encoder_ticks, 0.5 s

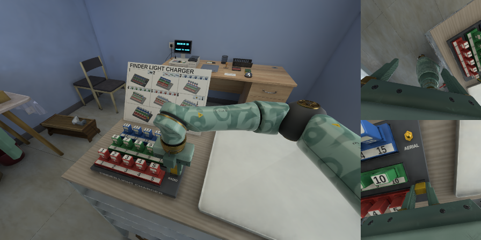R joints 94 17 -91 104 -130 107 76, 430 -19 55, 0 1 -100, -40 -92 -1, 25. L joints -10 108 37 119 153 -119 99, 378 377 232, 0 0 -100, 34 -94 0, 110. Torso joints 282. Base. Head -7 39. Camera 173 -9 469, 78 -9 -62, -11 -99 0
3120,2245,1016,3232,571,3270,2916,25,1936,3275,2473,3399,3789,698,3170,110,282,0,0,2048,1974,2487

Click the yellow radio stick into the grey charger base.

3120,2248,1014,3235,570,3270,2916,0,1938,3276,2473,3400,3791,697,3172,110,281,0,0,2048,1974,2487
